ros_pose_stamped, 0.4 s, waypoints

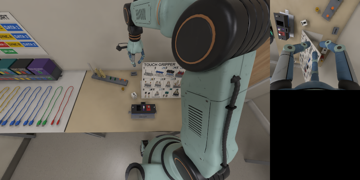R 502 207 300, -3 -2 -100, 97 -26 -2, 30, tips 0 -23 146, 20 12 146, -20 11 147. Base. Head 0 58. Camera 37 210 705, 53 0 -85, 0 -100 0
pose: {position: {x: 0.5020, y: 0.2065, z: 0.2997}, orientation: {x: 0.792, y: 0.610, z: -0.018, w: 0.001}}
gripper: {position: 0.0300}
thumb: {thumb_x: 0.0000, thumb_y: -0.0225, thumb_z: 0.1462}
index: {index_x: 0.0202, index_y: 0.0116, index_z: 0.1461}
middle: {middle_x: -0.0203, middle_y: 0.0113, middle_z: 0.1466}
base: {forward: 0.0000, left: 0.0000, turn_left: 0.000}
head: {pan: -0.002, tilt: 1.012}

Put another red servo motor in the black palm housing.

pose: {position: {x: 0.6023, y: 0.2019, z: 0.2979}, orientation: {x: 0.790, y: 0.613, z: -0.013, w: 0.002}}
gripper: {position: 0.0310}
thumb: {thumb_x: 0.0000, thumb_y: -0.0224, thumb_z: 0.1461}
index: {index_x: 0.0211, index_y: 0.0114, index_z: 0.1462}
middle: {middle_x: -0.0207, middle_y: 0.0120, middle_z: 0.1471}
base: {forward: -0.0002, left: 0.0003, turn_left: 0.000}
head: {pan: 0.006, tilt: 1.008}
